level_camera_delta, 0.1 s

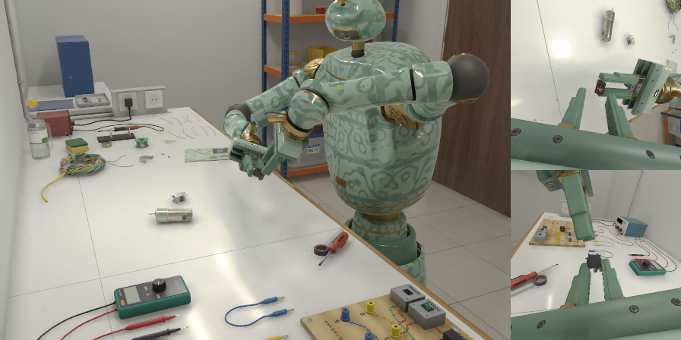R -3 424 1130, 13 16 -98, -90 -39 -18, 18. L 25 388 1093, -44 79 42, 2 -46 89, 30. Camera 592, 0 35 94, 100 1 0

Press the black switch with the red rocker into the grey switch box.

R501500499500499500494 L496508504501500501500
